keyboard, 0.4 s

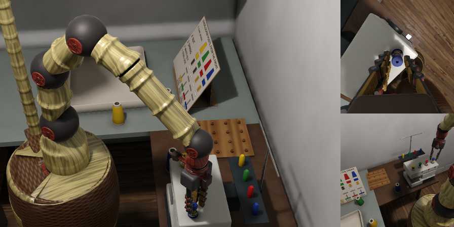R 76 1247 913, -1 100 1, -65 0 -76, 32. Base. Camera 1521, 0 69 73, 100 0 0

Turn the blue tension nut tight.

> w1 q47 l1
